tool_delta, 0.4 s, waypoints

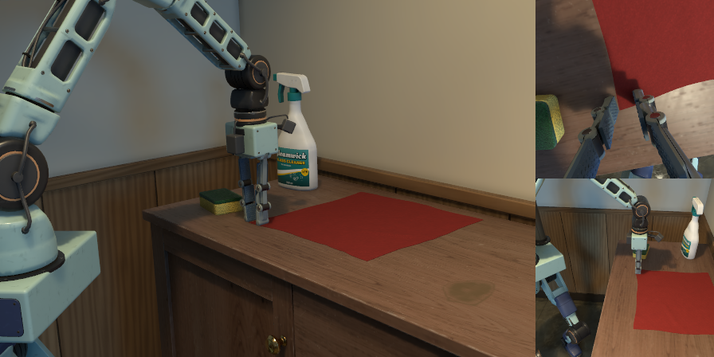R -43 408 1395, 0 100 0, 63 0 -77, 27. Camera 429, -1 24 97, 100 5 0

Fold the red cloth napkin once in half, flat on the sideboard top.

R500508505501500500483
